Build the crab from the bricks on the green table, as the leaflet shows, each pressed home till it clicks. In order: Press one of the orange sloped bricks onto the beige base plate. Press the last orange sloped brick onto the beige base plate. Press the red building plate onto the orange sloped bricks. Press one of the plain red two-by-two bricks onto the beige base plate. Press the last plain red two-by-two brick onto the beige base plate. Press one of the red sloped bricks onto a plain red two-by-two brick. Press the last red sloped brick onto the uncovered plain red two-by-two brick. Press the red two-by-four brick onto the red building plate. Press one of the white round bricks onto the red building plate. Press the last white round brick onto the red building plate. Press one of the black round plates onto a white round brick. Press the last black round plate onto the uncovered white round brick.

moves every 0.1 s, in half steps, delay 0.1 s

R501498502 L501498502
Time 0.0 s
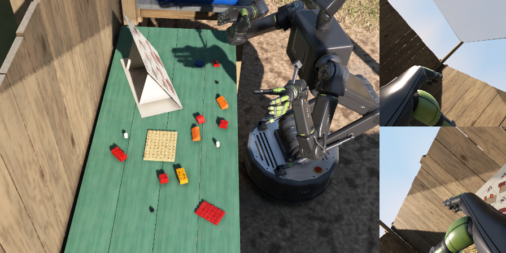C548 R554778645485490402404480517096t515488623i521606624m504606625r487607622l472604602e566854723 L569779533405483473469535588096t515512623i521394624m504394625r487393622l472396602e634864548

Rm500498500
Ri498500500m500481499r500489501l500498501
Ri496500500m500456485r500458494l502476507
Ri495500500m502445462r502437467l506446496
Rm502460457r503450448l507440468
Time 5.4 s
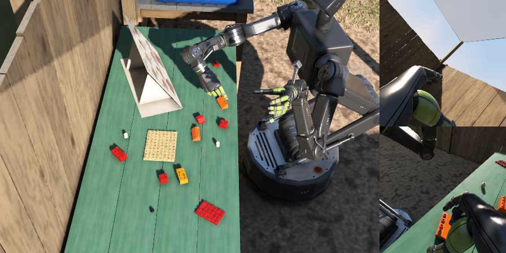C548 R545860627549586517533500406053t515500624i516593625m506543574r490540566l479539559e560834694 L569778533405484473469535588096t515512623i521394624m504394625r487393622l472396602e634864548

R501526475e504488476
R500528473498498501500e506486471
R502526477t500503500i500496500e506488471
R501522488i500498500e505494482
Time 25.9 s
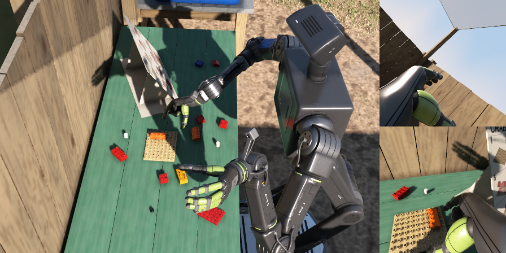C548 R492851570464583457423500564053t515501624i515594625m506543574r490541566l479539559e581807632 L503720405402484490485535592096t515512623i521394624m504394625r487393622l472396602e569806408

R545500496498536501500
R543502497499534503500
R542504495499534503500
R544506494499536503500e517538463
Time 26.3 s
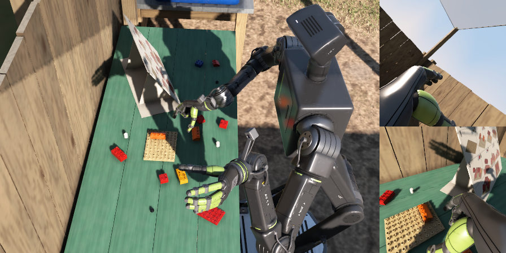C548 R501851570452581467443500582053t515501624i515594625m506543574r490541566l479539559e587815625 L503721405402484490485535592096t515512623i521394624m504394625r487393622l472396602e569806408

R544508494499536503500e517538461
R543510497499534503500
R542512495499534503500
R540516496499536503500
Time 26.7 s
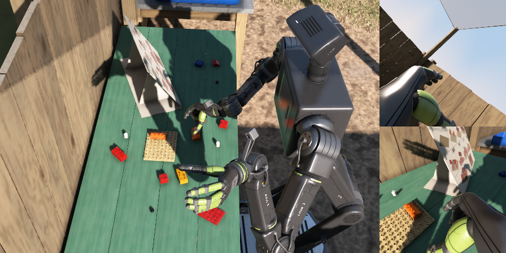C548 R510854570443580480467500594053t515501624i515594625m506543574r490541566l479539559e591823616 L503721405402484490485535592096t515512623i521394624m504394625r487393622l472396602e568806408

R536518496499534503500
R530518497501530502500
R521520497501524502500e527528449
R513520498501518502500e528522453
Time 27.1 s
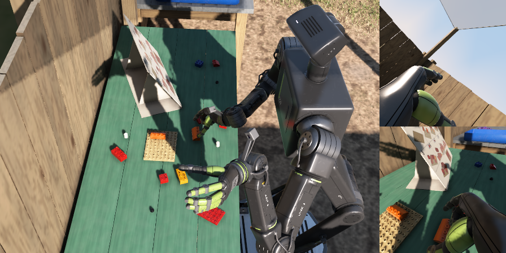C548 R516858569439579493489500599053t515501624i515594625m506543574r490541566l479539559e596830605 L503721404402484490484535592096t515512623i521394624m504394625r487393622l472396602e568806408

R509516500500512500500e521514465
R503508501500506500500e509506482
R501502502
hold
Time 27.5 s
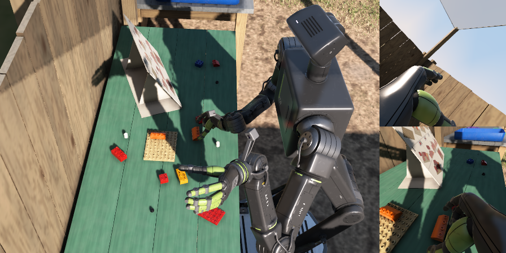C548 R517860569439579497495500600053t515501624i515594625m506543574r490541566l479539559e599831601 L503721404402484490485535592096t515512623i521394624m504394625r487393622l472396602e569806408

hold
hold
hold
R501500502
R499500503
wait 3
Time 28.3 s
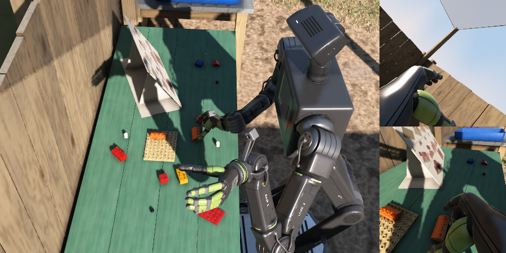C548 R516860569439579497494500600053t515501624i515594625m506543574r490541566l479539559e599831601 L503721404402484490485535592096t515512623i521394624m504394625r487393622l472396602e569806408

R499514512
R497528521498500501500
R498534523
R499532521t500501500i500498500
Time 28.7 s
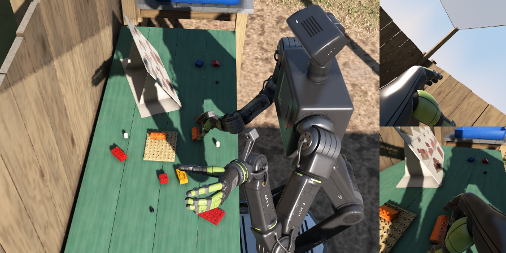C548 R516865572438579496495500600053t515501624i515594625m506543574r490541566l479539559e600831603 L503721404402484490485535592096t515512623i521394624m504394625r487393622l472396602e569806408

R500528513500502500500t500506501i500493501m500500499
R501520506t500501500i500498500m500501500
R500514500t500506500i500494500m500500499l500500499
R500510500t500499500i500502500m500500501l501500500
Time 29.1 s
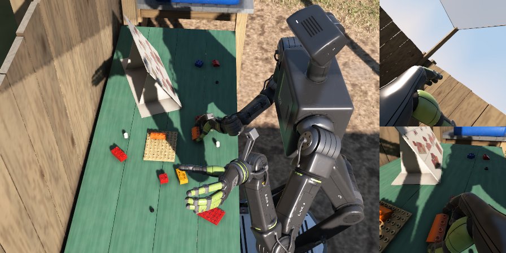C548 R516870574438579497495500600047t515504625i515589625m506544574r490541566l478539559e601831603 L503721404402484490485535592096t515512623i521394624m504394625r487393622l472396602e569806408

Ri500502500
Rl500500501
Rt500505500i500495500
Rt500510500i500489500
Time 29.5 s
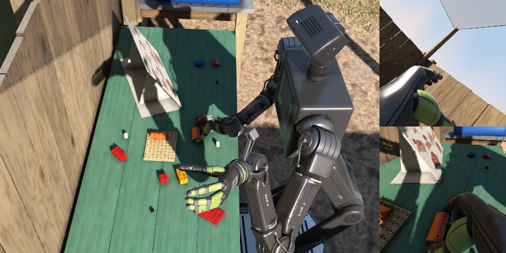C548 R515871574438579497495500600047t515504625i515589626m506544575r490541566l479539560e601831602 L503721404402484490485535592096t515512623i521394624m504394625r487393622l472396602e569806408

Rt500510500i500489500
Rt500504500i500495500
Rt500506500i501492500m500500499r500500499l501500499
Rt501517498i502483498m500500497r500500497l501500497
Rt501526497i502475496
Rm500500497r500500497l501500497
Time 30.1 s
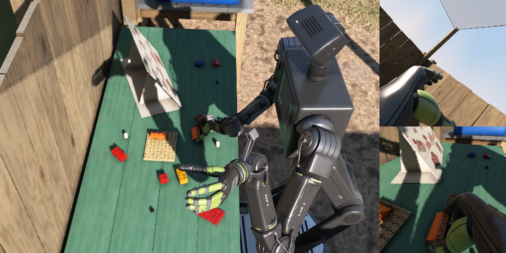C548 R515871574438579497495500600039t516509625i516582626m506544573r490541564l479539558e601831602 L503721404402484490485535592096t515512623i521394624m504394625r487393622l472396602e569806408

Rt501527496i502473495m500500497r500500497l501500497
Rm500500497
Rm500500497r500500497l500500498
Rm500500497l500500498
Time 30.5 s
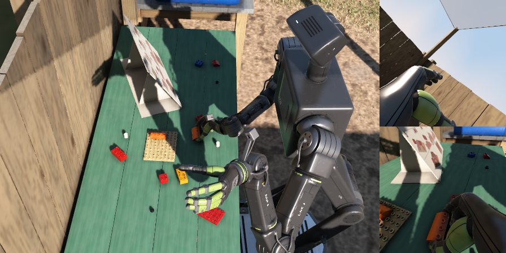C548 R515871574438579497495500600038t515510625i515582625m506544569r490540560l479539554e601831602 L503721404402484490485535592096t515512623i521394624m504394625r487393622l472396602e569806408

R503490501m500500497r500501497l500500498
R503480501e495498509
R501466502m500500497l500501499
R498454501500498500500r499501498l500501499
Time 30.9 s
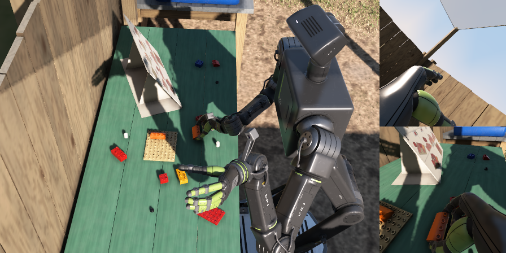C548 R516867574438579497495500600038t515510625i515582625m506544565r491541557l479539552e600830603 L503721404402484490485535592096t515512623i521394624m504394625r487393622l472396602e568806408

R489446496500488500500
R480446492500478500500m500501499r499501499l500501499
R474456488500472500500e476484534
R468468484500466500500
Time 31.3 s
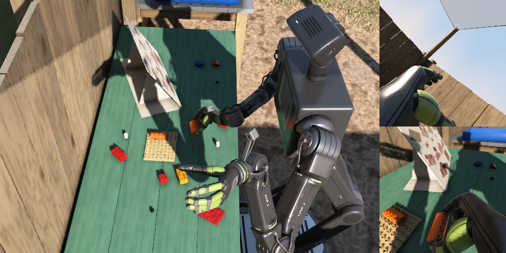C548 R512856572439579488481500598039t515510625i515582625m506545563r490542556l478541551e597828608 L503721404402484490485535592096t515512623i521394624m504394625r487393622l472396602e568806408

R464480482500464500500
R463486483498464501500
R462488481498464501500
R462490481500464500500
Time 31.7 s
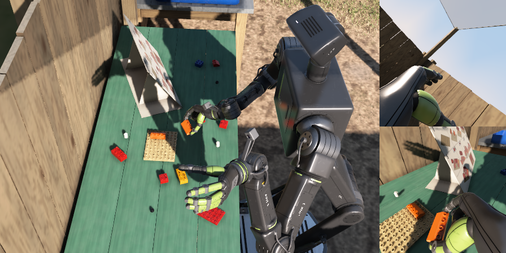C548 R504853567445579472456500590039t515510625i515582625m506545563r490542556l478541551e592824615 L503721405402484490485535592096t515512623i521394624m504394625r487393622l472396602e568806408

R462494481500464500500e468474531
R459498480500464500500
R459498480500464500500
R461500479498464501500
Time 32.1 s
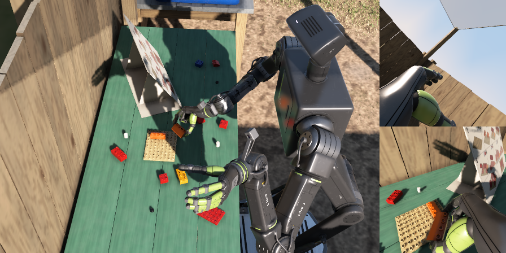C548 R495853561454579459433500575039t515510625i515582625m506545563r490542556l478541551e585819620 L503721405402484490485535592096t515512623i521394624m504394625r487393622l472396602e569806408

R461500479498464501500
R461500479500464500500
R461502479500464500500
R461506479500464500500
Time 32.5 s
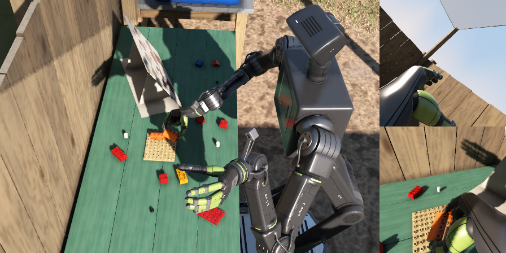C548 R487853556467579448416500554039t515510625i515582625m506545563r490542556l478541551e577815623 L502721405402484490485535592096t515512623i521394624m504394625r487393622l472396602e569806408

R461508479500464500500e452470512
R462508481498464501500
R462512481498464501500
R464516480500464500500
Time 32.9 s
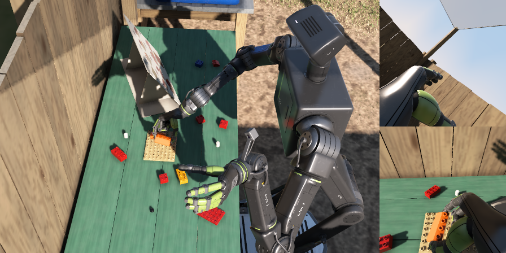C548 R478856551482579441404500529039t515510625i515582625m506545563r490542556l478541551e567809624 L502721405402484490485535592096t515512623i521394624m504394625r487393622l472396602e568806408

R471516485500470500500
R480516490500476500500
R488518495500482500500
R494514496500488500500
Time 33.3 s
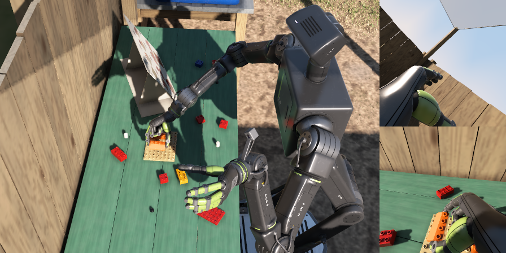C548 R474860548494579439400500510039t515510625i515582625m506545563r490542556l478541551e558803623 L502721405402484490485535592096t515512623i521394624m504394625r487393622l472396602e568806408

R500508500500494500500
hold
hold
hold
hold
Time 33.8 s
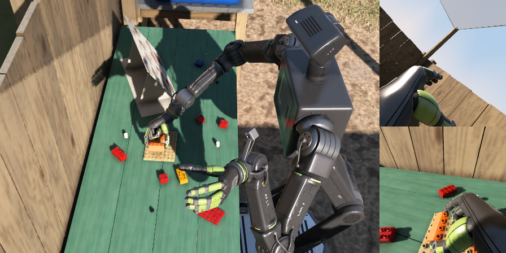C548 R473861548495579439400500507039t515510625i515582625m506545563r490542556l478541551e557802623 L503721405402484490485535592096t515512623i521394624m504394625r487393622l472396602e569806408

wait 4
R502510499
R500520500
R500524500
R500520500
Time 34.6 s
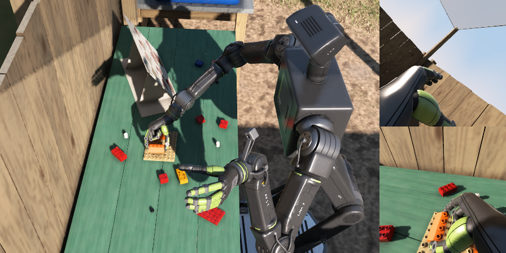C548 R473865548495579439400500507039t515510625i515582625m506545563r490542556l478541551e556804621 L503721405402484490485535592096t515512623i521394624m504394625r487393622l472396602e569806408

R501514497
R500508500
R498504501
R498502501
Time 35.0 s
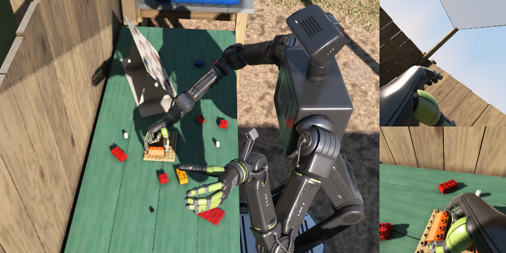C548 R473868547496579439400500507039t515510625i515582625m506545563r490542556l478541551e556805620 L503721405402484490485535592096t515512623i521394624m504394625r487393622l472396602e569806408

R500502500
R503502501
R503502501
hold
